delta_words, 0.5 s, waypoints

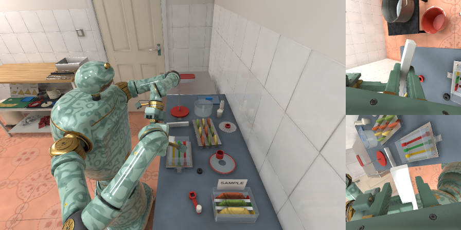R -48 506 516, 11 70 71, -14 71 -69, 46. L -108 526 557, -12 72 -69, 31 69 66, 13. Base. Camera 790, -2 59 80, 100 4 0

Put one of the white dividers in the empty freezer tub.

R left 4 up 24 near 23 tipaway 0 L left 1 tipaway 0 close 4 B500499500
